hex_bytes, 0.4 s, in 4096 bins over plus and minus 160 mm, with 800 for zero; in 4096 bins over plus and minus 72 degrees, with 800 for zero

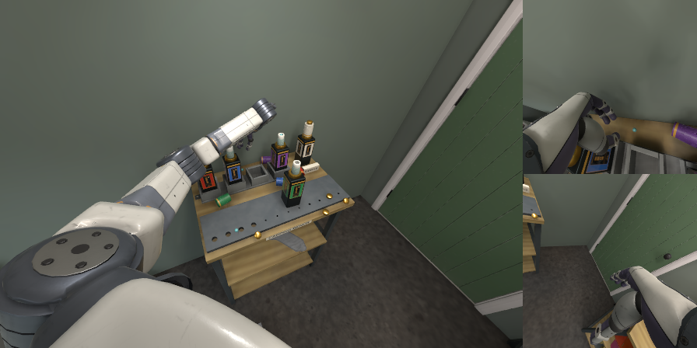R 587 373 -4, 0 100 0, 53 0 85, 96, tips 15 -12 123, 21 106 124, 4 106 125, -13 107 122, -28 104 102. L -76 480 673, 0 100 3, 86 2 -51, 23, tips 15 -28 124, 24 -66 126, 6 -66 125, -10 -40 66, -22 -39 59. Base. Head 32 44. Camera 643, 0 69 72, 100 0 0

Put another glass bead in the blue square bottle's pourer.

800800800800800800000800800800800800800800800800800800800800800800827707B628048016BCC37800800800800800800800800800800800800800800800800800800800800
